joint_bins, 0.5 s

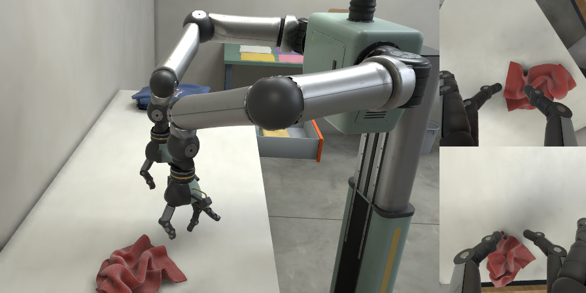R joints 95 20 -116 87 -66 5 -10, 554 -114 958, -1 0 -100, -97 23 0, 36, tips 0 -28 145, 23 102 129, 0 26 147, -23 102 129. L joints 92 25 -111 93 -70 0 7, 531 125 958, 1 1 -100, 88 47 1, 37, tips 0 28 145, 23 -99 132, 0 -27 147, -23 -103 129. Torso joints 856. Base. Camera 686 1075 1625, -23 -88 -41, -97 23 5

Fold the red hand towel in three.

118 118 133 107 127 126 155 74 128 128 128 128 128 128 128 128 128 128 128 128 117 138 136 130 125 119 186 75 128 128 128 128 128 128 128 128 128 128 128 128 128 128 128 128
